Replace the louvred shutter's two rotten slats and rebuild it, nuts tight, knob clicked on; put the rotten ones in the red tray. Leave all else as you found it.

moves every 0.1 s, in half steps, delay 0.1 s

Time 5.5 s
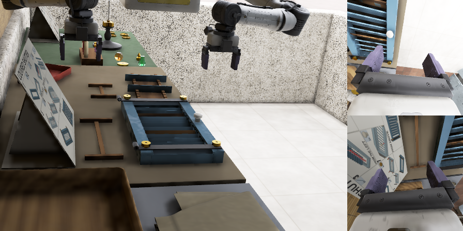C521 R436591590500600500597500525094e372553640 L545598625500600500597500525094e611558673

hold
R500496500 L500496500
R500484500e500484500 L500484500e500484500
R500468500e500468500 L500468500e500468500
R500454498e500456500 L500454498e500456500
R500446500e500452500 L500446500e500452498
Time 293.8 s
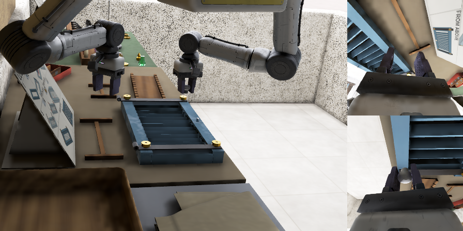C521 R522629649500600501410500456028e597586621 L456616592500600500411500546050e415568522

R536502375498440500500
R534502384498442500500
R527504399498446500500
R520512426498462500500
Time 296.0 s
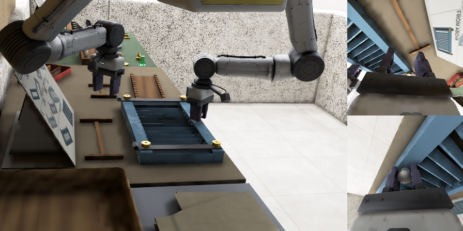C521 R532641615500600500447500415028e613583613 L456616592500600500411500546050e415568522

R500506500
hold
hold
R500506500
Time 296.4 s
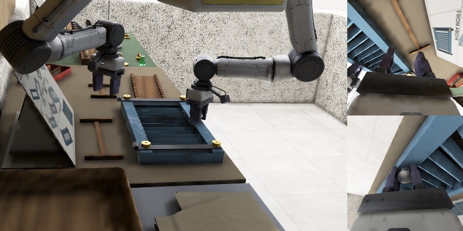C521 R532642615500600500447500415028e612583613 L456616592500600500411500546050e415568522

R500510500
R500512500
R500512500
R500514498
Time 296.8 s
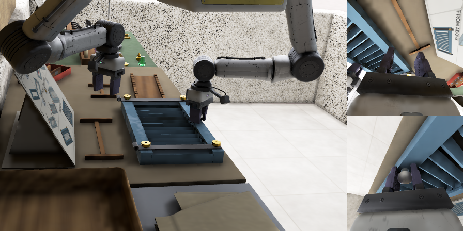C521 R531642615500600500447500415028e612583613 L456616592500600500411500546050e415568522

R500516498
hold
hold
R502510498
R502506498
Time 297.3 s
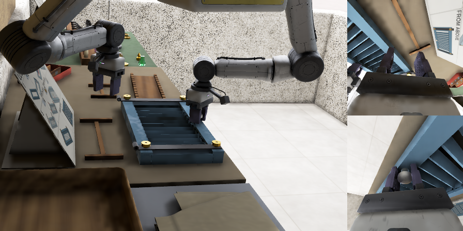C521 R531642615500600500447500415028e612583612 L456616592500600500411500546050e415568522

R502502498
R500498498
R500496498
hold
R500494498
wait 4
R500500500
hold
hold
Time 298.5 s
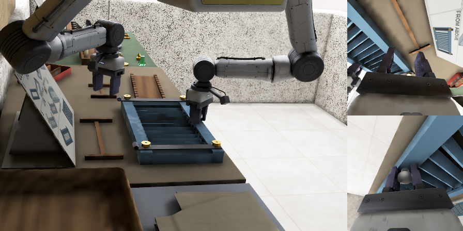C521 R531642615500600500447500415028e612583612 L456616592500600500411500546050e415568522

hold
R500500500500500500518
hold
hold
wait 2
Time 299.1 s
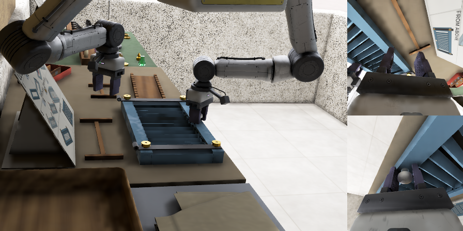C521 R531642615500600500447500415042e612583613 L456616592500600500411500546050e415568522

hold
R500494500
R500478500
R502464500
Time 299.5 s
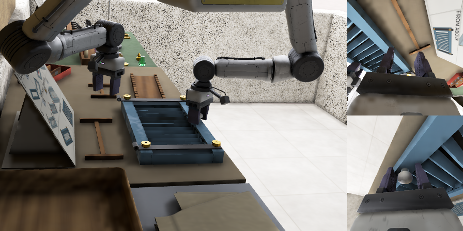C521 R531642615500600500447500415046e612583613 L456616592500600500411500546050e415568522

R502458500
R502446500
R505422505
R522408523500492500500
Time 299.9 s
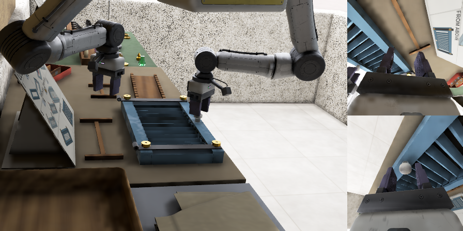C521 R532633615500600500447500415046e613582614 L456616592500600500411500546050e415568522

R553420555500472500500
R578440582500454498500
R588454592500448498500
R578464582500454500500
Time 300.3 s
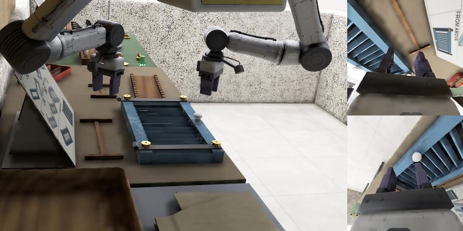C521 R541617624500600500462500407046e623574625 L456616592500600500411500546050e415568521

R558474560498468500500
R536484537500480500500
R515492517
R505498505500498500500
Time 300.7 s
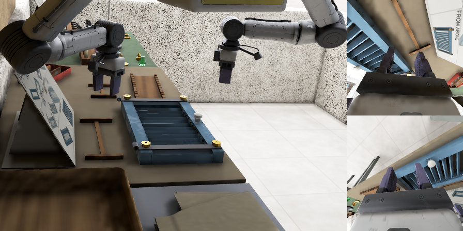C521 R554611637500600500486500401046e635557636 L456616592500600500411500546050e415568521

hold
hold
hold
hold
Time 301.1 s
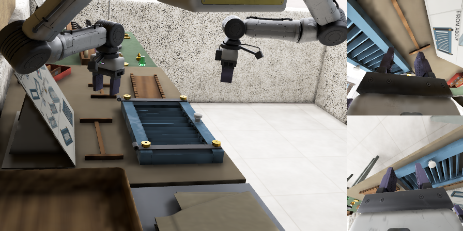C521 R554611638500600500487500401046e636556637 L456616592500600500411500546050e415568521

hold
hold
hold
hold
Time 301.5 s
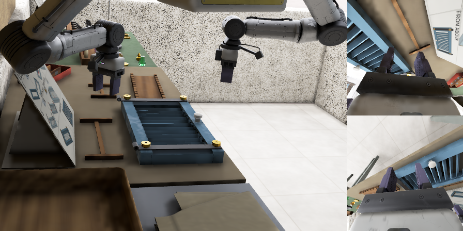C521 R554611638500600500487500401046e636556637 L456616592500600500411500546050e415568522

done
